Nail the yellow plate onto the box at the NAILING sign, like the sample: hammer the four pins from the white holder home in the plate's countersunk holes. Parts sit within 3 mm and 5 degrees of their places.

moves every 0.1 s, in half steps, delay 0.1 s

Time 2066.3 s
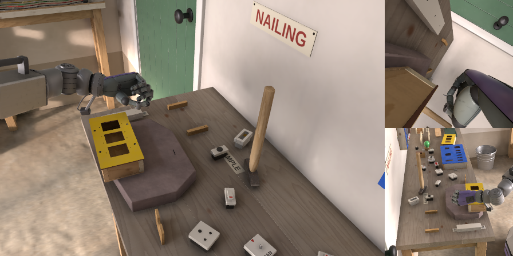C538 R475621424579520441559504581000t517543602i520552602m506535587r492530571l483531563e409599408

hold
hold
hold
hold
hold
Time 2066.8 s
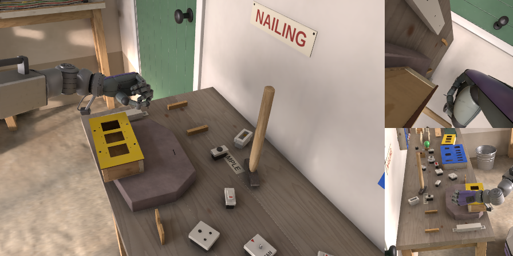C538 R475621424579520441559504581000t517543602i520552602m506534588r492530571l483531563e409599408

hold
hold
hold
hold
hold
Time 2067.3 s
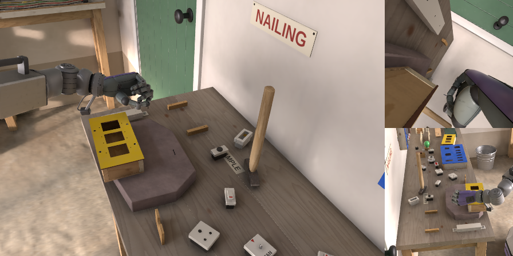C538 R475621424579520441559504581000t517543602i520552602m506534589r492530571l483531563e409599408

hold
hold
hold
hold
hold
